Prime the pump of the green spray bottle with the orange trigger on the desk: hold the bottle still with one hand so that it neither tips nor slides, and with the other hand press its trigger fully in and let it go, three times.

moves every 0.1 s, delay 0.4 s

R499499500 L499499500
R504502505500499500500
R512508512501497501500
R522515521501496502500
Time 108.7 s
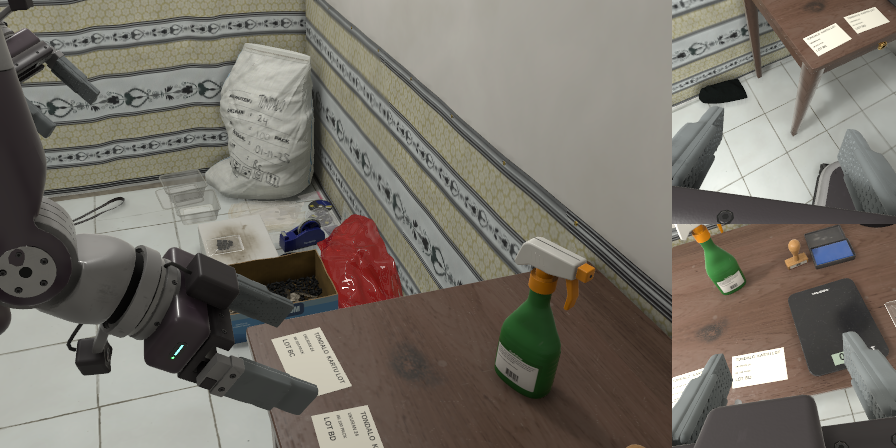C532 R491601356576561520524503403094e429500356 L403598478573566482468510406094e343503454

R530521530501494502500 L500500500
R534524535501494502500
R534525536501495501500
R534525536500496500500
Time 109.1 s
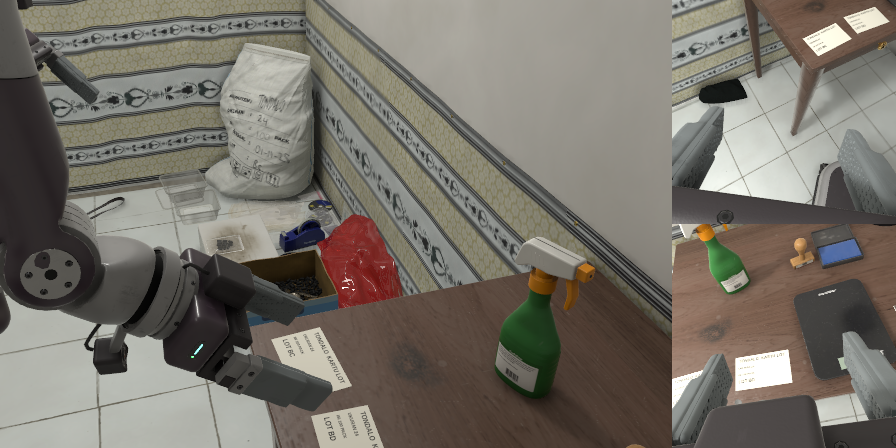C532 R496605361574562524527504404094e435503356 L403598478573566482468510406094e342503454

R535524536499496500500
R534524536499496500500
R534524536499497499500
R534524535499498498500
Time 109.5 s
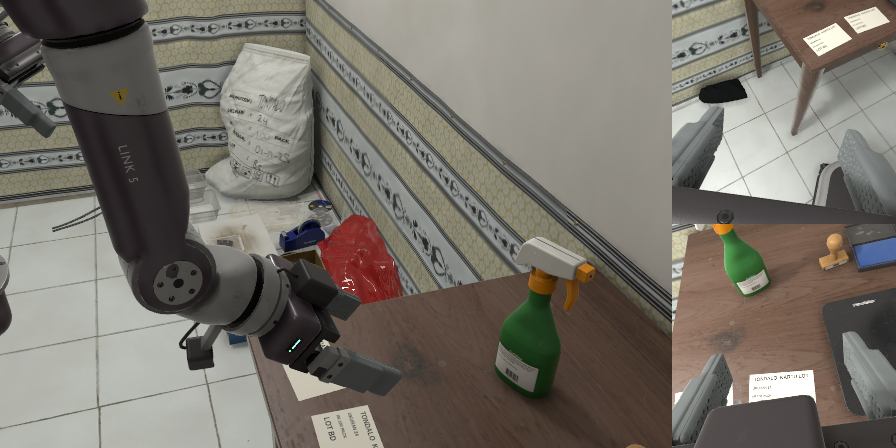C532 R512616376571564530534506406094e452513363 L403598478573567482468510406094e343503454

R534523535499499497500
R532522534499499497500
R529519531498499497500
R523515524
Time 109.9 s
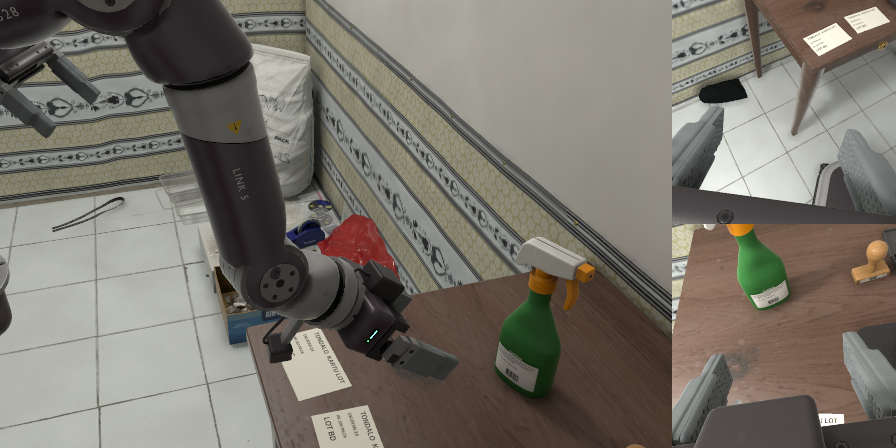C532 R528628392570564532539504408094e465525373 L403598478573567482468510406094e343503454

R514510516
R507504508500500499500
R502500503
hold
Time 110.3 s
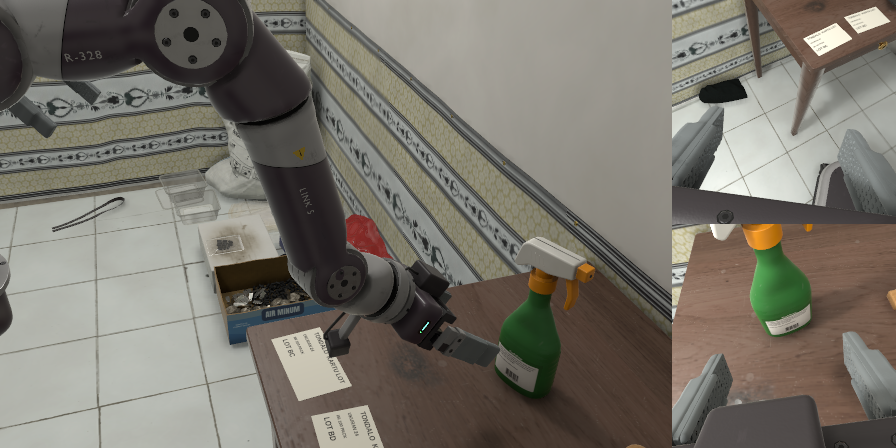C532 R542637406571562532540501408094e472538383 L404598478573567482468510406094e342503454

hold
hold
hold
R498498499
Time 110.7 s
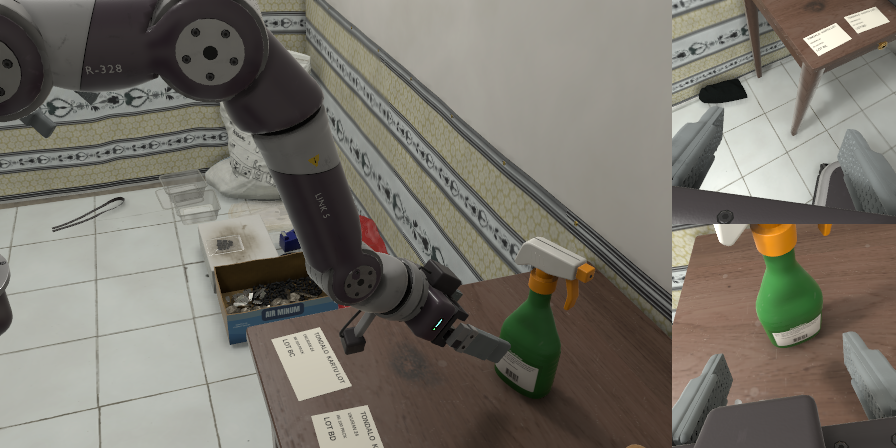C532 R544638408572562532540500408094e473540384 L403598478573567482468510406094e342503454

hold
R498498499
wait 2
R500499500
R506503501
R513508503500500499500
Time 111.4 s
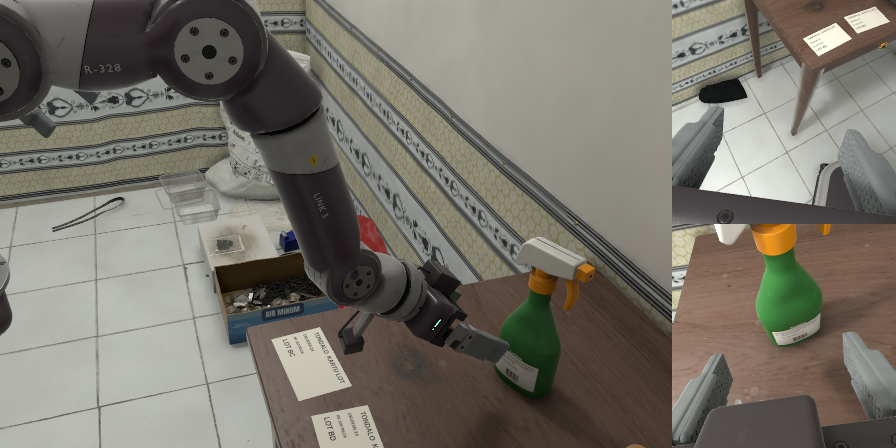C532 R544638408572562532540500408094e473540384 L403598478573567482468510406094e342503454

R519514505
R524517506
R525518507
R525518508
R523517508
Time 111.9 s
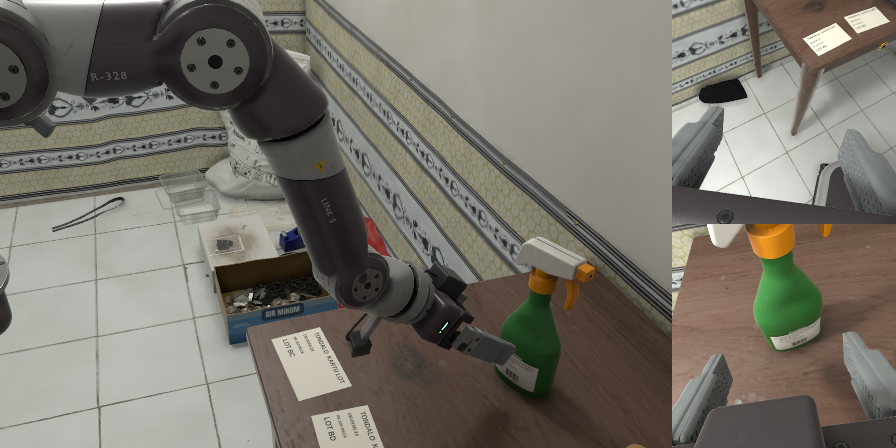C532 R548641409572562532540500408094e475545385 L403598478573567482468510406094e342503454

R521516507
R517513507
R513510506500499499500
R509506504
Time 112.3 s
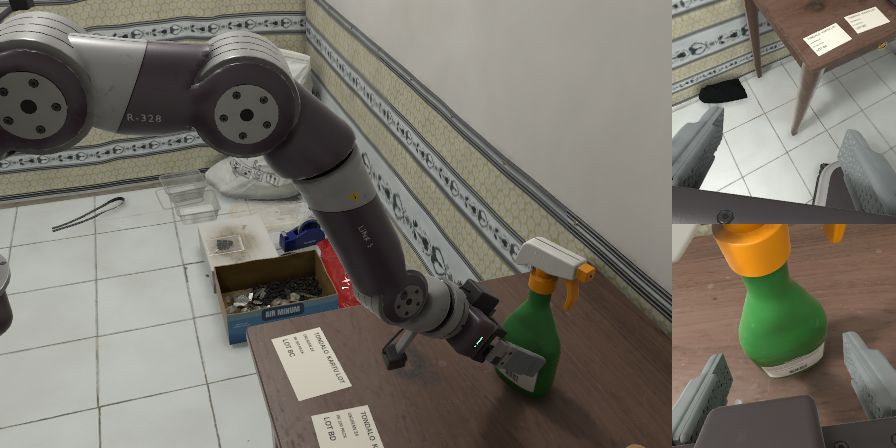C532 R560650412572562532540500408094e480558387 L403598478573567482468510406094e342503454

R505504502
hold
hold
hold
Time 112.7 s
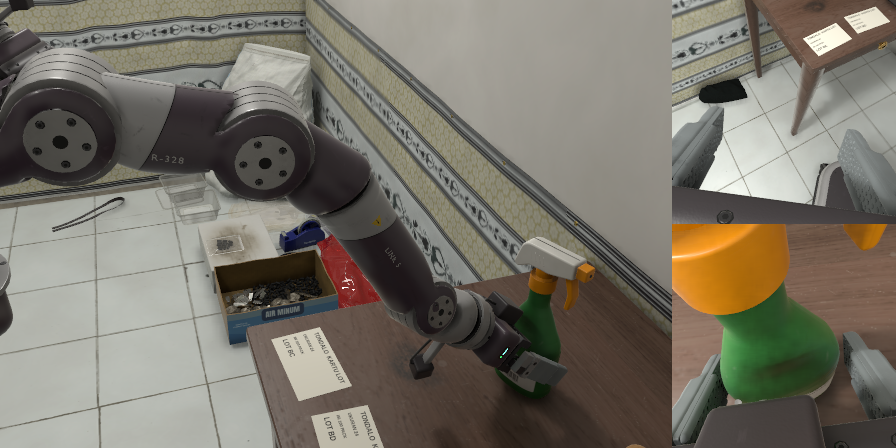C532 R567656415572561532541500409094e482567388 L403598478573567482468510406094e342503454

hold
R499499500500500500460
R499499500500500500460
R499498500500500500460
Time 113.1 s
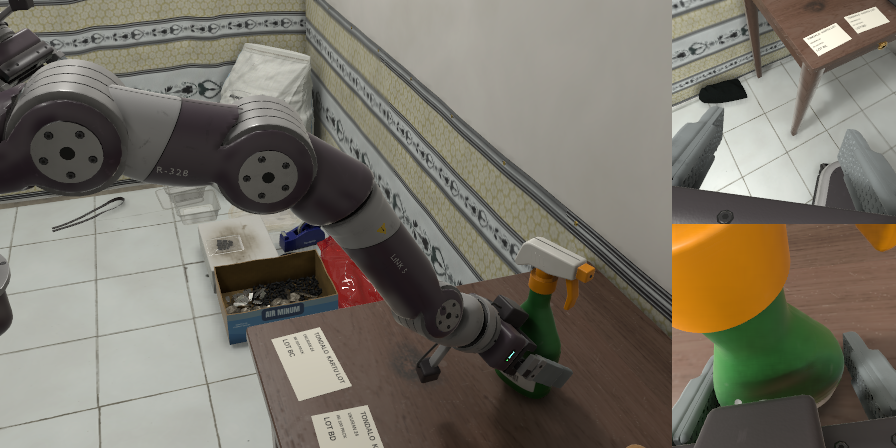C532 R568657415572561532541500409094e482568388 L403598478573567482468510406094e342503454

hold
R499498499500500500460
R499498499500500500490
R499498499500501500490 L499499499500500500490
R499493499500501500490 L504501496
R498487500500499500500 L511503492499501499500
R494482501501496499500 L518504488498502498500
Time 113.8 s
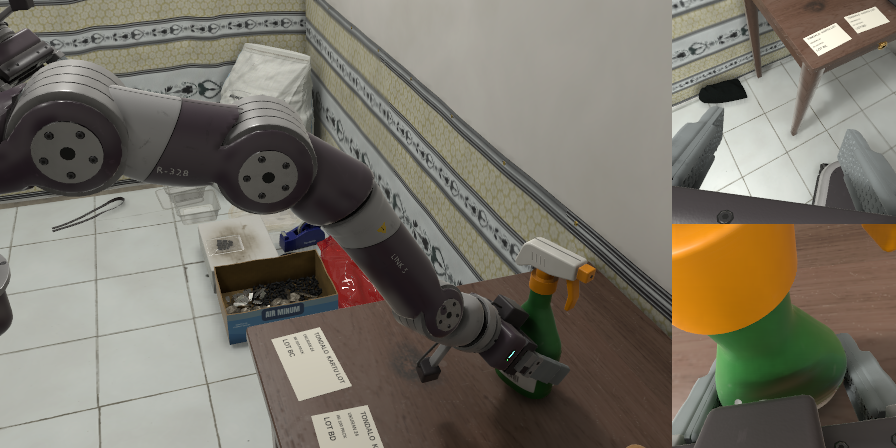C532 R568657415572561532541500409083e482569388 L403598478573567482468510406094e342503454

R488483502501492499500 L522506485497502498500
R480484502500487500500 L524507482497502498500
R473487503500481500500 L524507482497502498500
R465492504500476500500 L524507482498502498500
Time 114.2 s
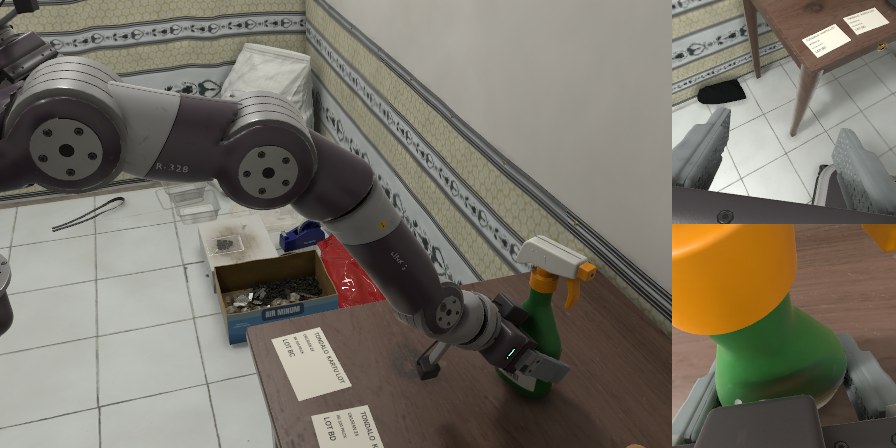C532 R568654415572561533541500409083e482564387 L408599476573566481467509406084e346505454

R458496504501472501500 L525506483498502497500
R455498504501471501500 L525506483497502497500
R455498504501470501500 L525506483497501497500
R455497503501470501500 L525507483498501498500
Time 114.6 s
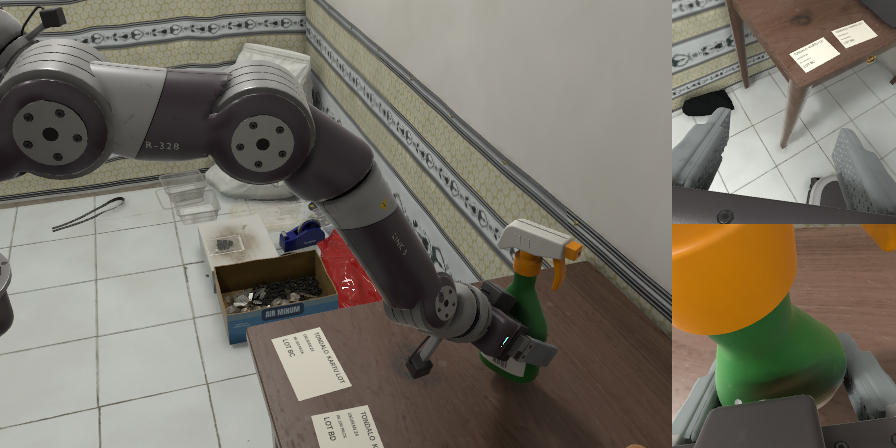C532 R559649417563561548561499421083e482557382 L419603469573563475464506407084e354508454

R455497502501471501500 L525507483498501497500
R455497501501471500500 L525506482498501497500
R454498501500470500500 L525506482498501497500
R454498500500470501500 L525506482498500497500
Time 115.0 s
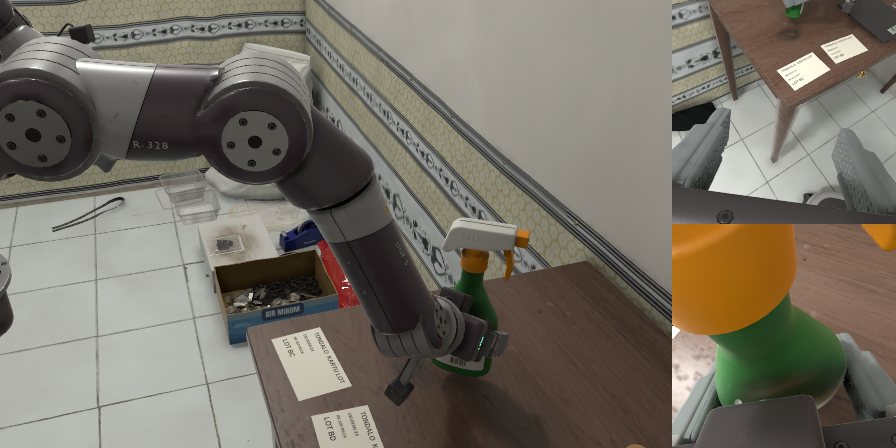C532 R540649419537561570589499454083e482554375 L431606461575560471462503408084e362513453

R455498500500471501500 L524506483499500497500
R454498499501470501500 L524507483499500497500
R454497498501470501500 L525506482498500496500
R457497497500472500500 L525506482498500496500
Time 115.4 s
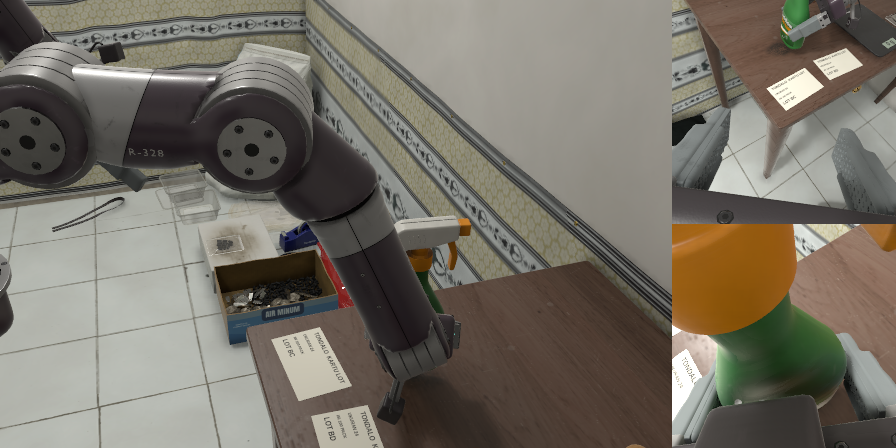C532 R521649420504561579600499495083e483554373 L443609454576556468460502408084e370519450

R461498497500475500500 L525506482497500495500
R467502498500478501500 L525505482497500494500
R474506498500483501500 L524505483497500494500
R482508498500488500500 L522504483497500493500
